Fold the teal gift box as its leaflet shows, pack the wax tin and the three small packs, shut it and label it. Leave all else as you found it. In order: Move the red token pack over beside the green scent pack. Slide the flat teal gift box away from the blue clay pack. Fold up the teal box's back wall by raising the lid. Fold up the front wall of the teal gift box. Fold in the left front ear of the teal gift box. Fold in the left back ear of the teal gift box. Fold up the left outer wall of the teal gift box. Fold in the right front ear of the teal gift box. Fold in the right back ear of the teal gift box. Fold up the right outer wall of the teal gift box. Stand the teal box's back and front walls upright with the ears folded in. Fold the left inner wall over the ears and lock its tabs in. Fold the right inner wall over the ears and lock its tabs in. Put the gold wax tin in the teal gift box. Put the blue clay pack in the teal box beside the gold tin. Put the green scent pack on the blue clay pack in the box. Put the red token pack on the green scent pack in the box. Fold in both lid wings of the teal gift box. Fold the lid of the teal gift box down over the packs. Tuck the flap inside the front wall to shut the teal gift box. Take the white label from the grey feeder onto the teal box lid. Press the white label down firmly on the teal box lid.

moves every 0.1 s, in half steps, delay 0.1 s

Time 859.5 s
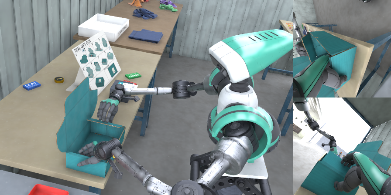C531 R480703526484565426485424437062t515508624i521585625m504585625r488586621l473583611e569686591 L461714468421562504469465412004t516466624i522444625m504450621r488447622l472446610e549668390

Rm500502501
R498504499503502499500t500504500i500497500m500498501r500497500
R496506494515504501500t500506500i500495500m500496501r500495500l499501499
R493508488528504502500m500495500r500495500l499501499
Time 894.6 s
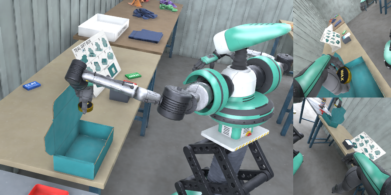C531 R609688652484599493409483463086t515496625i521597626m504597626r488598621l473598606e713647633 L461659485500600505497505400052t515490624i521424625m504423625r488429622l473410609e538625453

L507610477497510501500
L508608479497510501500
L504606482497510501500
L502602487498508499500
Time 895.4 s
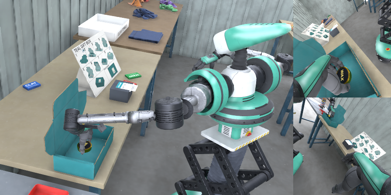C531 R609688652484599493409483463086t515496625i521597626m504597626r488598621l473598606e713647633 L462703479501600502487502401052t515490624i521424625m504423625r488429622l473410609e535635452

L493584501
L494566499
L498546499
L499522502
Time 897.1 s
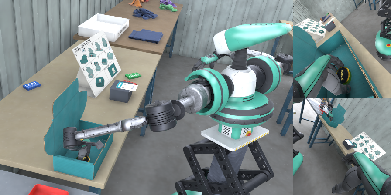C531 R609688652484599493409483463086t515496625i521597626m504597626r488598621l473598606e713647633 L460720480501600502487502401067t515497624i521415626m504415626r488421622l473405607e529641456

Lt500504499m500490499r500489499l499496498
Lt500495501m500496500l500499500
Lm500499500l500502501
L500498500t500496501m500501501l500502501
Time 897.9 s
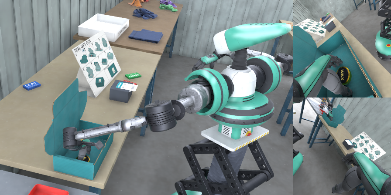C531 R609688652484599493409483463086t515496625i521597626m504597626r488598621l473598606e713647633 L460720480501600502487502401087t515504624i521403626m504403625r488402621l472402605e529641456

L504458502
L506432501
L509414500
L512400499
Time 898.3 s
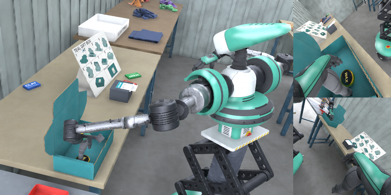C531 R609688652484599493409483463086t515496625i521597626m504597626r488598621l473598606e713647633 L461708480500600502487502401087t515504624i521403626m504403625r488402621l472402606e533637453

L511396501500500500500
L505392504502500501500
L499392506503500499500
L494394508505500498500
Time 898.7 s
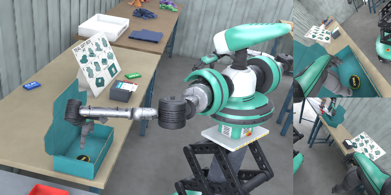C531 R609688652484599493409483463086t515496625i521597626m504597626r488598621l473598606e713647633 L463686480500600503486503401087t515504624i521403626m504403625r488402621l472402606e537633451

L492402507505498498500
L495436506
L498474504
hold
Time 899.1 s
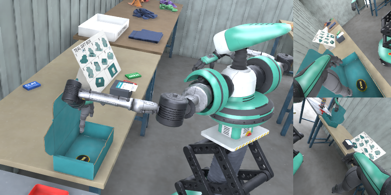C531 R609688652484599493409483463086t515496625i521597626m504597626r488598621l473598606e713647633 L462672482500600505487505401087t515504624i521403626m504403625r488402621l472402606e536631452

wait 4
L502500501
hold
L500500500
hold
hold
B501497500
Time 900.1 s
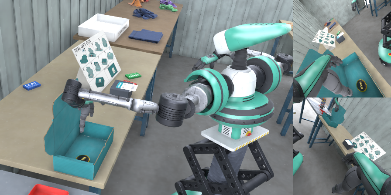C531 R609688652484599493409483463086t515496625i521597626m504597626r488598621l473598606e713647633 L462672482501600505487505401087t515504624i521403626m504403625r488402621l472402606e536631452

B506490500
B512480500
B519470499
B524460499
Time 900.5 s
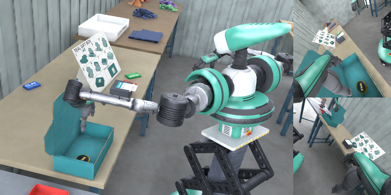C531 R611687657485599494409483463086t515496625i521597626m504597626r488598621l473598606e716647641 L464673486501600506487506401087t515504624i521403626m504403625r488402621l472402606e539631460

B529452499
B532446499
B534443499
B536441499
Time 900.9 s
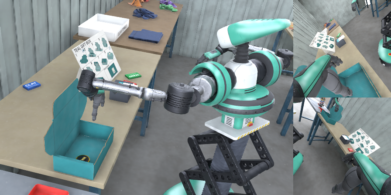C531 R619688676484599493408483464086t515496625i521597626m504597626r488598621l473598606e723647657 L471672506501600505487505401087t515504624i521403626m504403625r488402621l472402606e546631476

B536441499
B534443499
B531447499
B528454499
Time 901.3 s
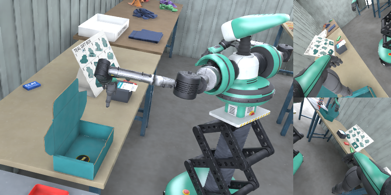C531 R631688705484599493408483464086t515496625i521597626m504597626r488598621l473598606e736647688 L483672536501600505487505401087t515504624i521403626m504403625r488402621l472402606e559631508

B523462499
B518471499
B511481499
B506492500
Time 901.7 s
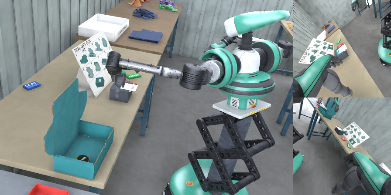C531 R638688720484598493408483464086t515496625i521597626m504597626r488598621l473598606e742647700 L489672551501600505487505401087t515504624i521403626m504403625r488402621l472402606e563631520

B504503499
B510512497
B517519494
B526526491
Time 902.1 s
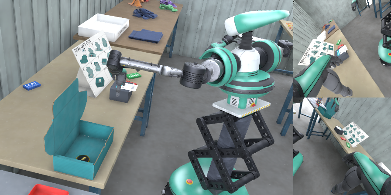C531 R636687722484598494408483465086t515496625i521597626m504597626r488598621l473598606e738647702 L487672553500600505486505401087t515504624i521403626m504403625r488402621l472402606e558631524

B532533489
B538539487
B541543486
B544546485
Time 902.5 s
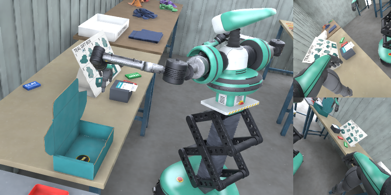C531 R623688725484598494407483467086t515496625i521597626m504597626r488598621l473598606e726647702 L469672561501600505483505402087t515504624i521403626m504403625r488402621l472402606e542631528

B546548485
B546548484
B545547484
B543544485
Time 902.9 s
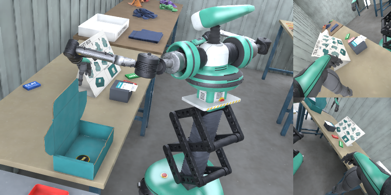C531 R601688730484599494406483471086t515496625i521597626m504597626r488598621l473598606e704647702 L440672573501600505479505402087t515504624i521403626m504403625r488402621l472402606e512631537

B539541487
B533535489
B527529491
B521522493
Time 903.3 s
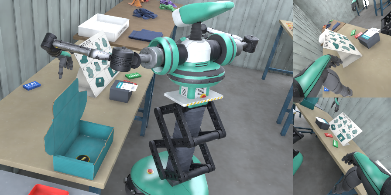C531 R581688736484599495405483475086t515496625i521597626m504597626r488598621l473598606e681647704 L413673585502600505475505403087t515504624i521403626m504403625r488402621l472402606e483631547

B514514495
hold
hold
hold
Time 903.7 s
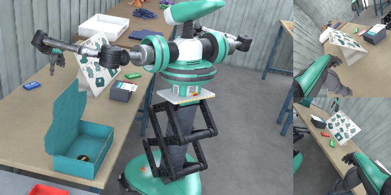C531 R576688738484599495404483476086t515496625i521597626m504597626r488598621l473598606e677647704 L406673589502600505474505404087t515504624i521403626m504403625r488402621l472402606e477631549

hold
L497502501
hold
hold
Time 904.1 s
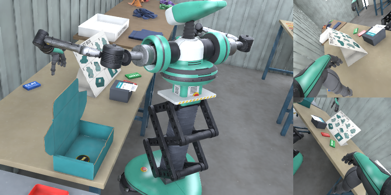C531 R577688737484599495404483476086t515496625i521597626m504597626r488598621l473598606e677647704 L408672589501600505474505404087t515504624i521403626m504403625r488402621l472402606e477631549

hold
hold
hold
hold
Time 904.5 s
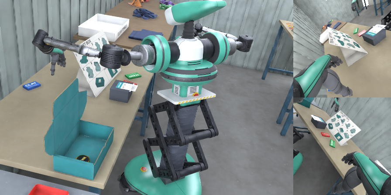C531 R577688737484599495404483476086t515496625i521597626m504597626r488598621l473598606e677647704 L407672589501600505474505404087t515504624i521403626m504403625r488402621l472402606e477631549

L480512515500486500500
L461522530500470500500
L450528540498462499500
L450528540498462499500
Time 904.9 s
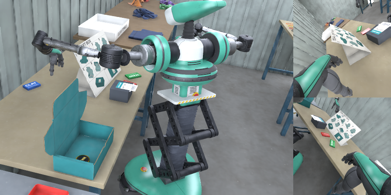C531 R577688737484599495404483476086t515496625i521597626m504597626r488598621l473598606e677647704 L404675592501600505483505402087t515504624i521403626m504403625r488402621l472402606e476632550

L450528540497462501500
L451528538499462502500
L450528540499462502500
L450528540499462502500
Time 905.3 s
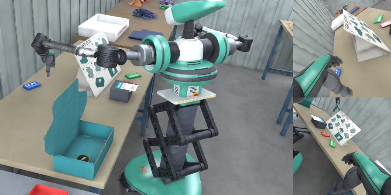C531 R577688737484599495404483476086t515496625i521597626m504597626r488598621l473598606e677647704 L392681601501600504513504401087t515504624i521403626m504403625r488402621l472402606e471634555

L450528540499460502500
L450528540499460502500
L450528540497462501500
L450528540497462501500
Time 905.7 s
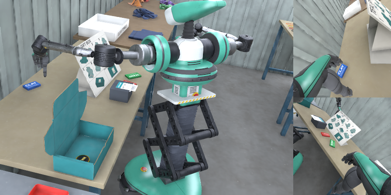C531 R577688737484599495404483476086t515496625i521597626m504597626r488598621l473598606e677647704 L383686608500600504536503407087t515504624i521403626m504403625r488402621l472402606e468635558

L448526539499462502500
L450528540499462502500
L450528540499462502500
L450528540499462502500
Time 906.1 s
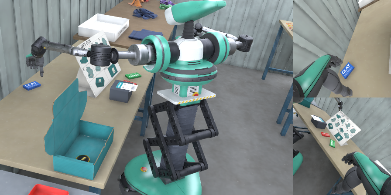C531 R577688737484599495404483476086t515496625i521597626m504597626r488598621l473598606e677647704 L372693617499600502562502421087t515504624i521403626m504403625r488402621l472402606e462639566

L449528538499462502500
L453530537497464501500
L461540530497470501500
L472552522499478502500
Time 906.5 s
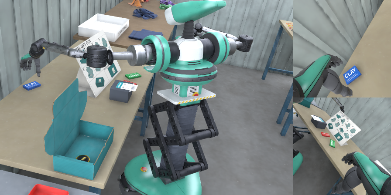C531 R577688737484599495404483476086t515496625i521597626m504597626r488598621l473598606e677647704 L363698623499600501578501437087t515504624i521403626m504403625r488402621l472402606e457644573

L484564510
L496568505
L500546500
L501518498
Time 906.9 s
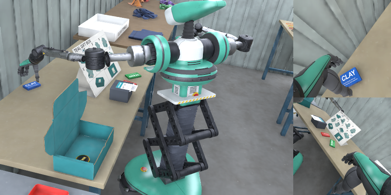C531 R577688737484599495404483476086t515496625i521597626m504597626r488598621l473598606e677647704 L359710626499600501584502445087t515504624i521403626m504403625r488402621l472402606e455650579

hold
hold
hold
hold
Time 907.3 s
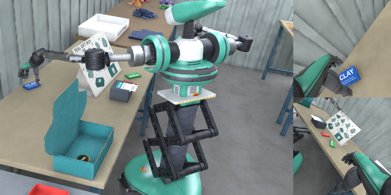C531 R577688737484599495404483476086t515496625i521597626m504597626r488598621l473598606e677647704 L359712626498600501583502445087t515504624i521403626m504403625r488402621l472402606e455650579

L501518503500504500500t500495500i500503500m500505500r500505500
L500538504500506500500
L500548504500506500500i500503500m500505500r500505500
L500542500t500496500i500503500m500505500r500505500
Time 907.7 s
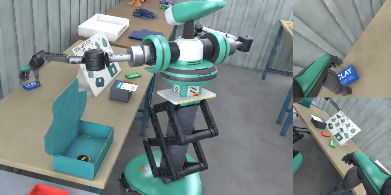C531 R577688737484599495404483476086t515496625i521597626m504597626r488598621l473598606e677647704 L359718627499600501582502442078t515500625i521406626m504407625r488407621l472402606e455653581

L501526498t500496500i500503500m500505500r500505500
Lt500496500i500503500m500505500r500505500l500498499
Lt499495500i500503500m500505500r500505500l500497499
Lt500495500i500503500m500505500r500505500
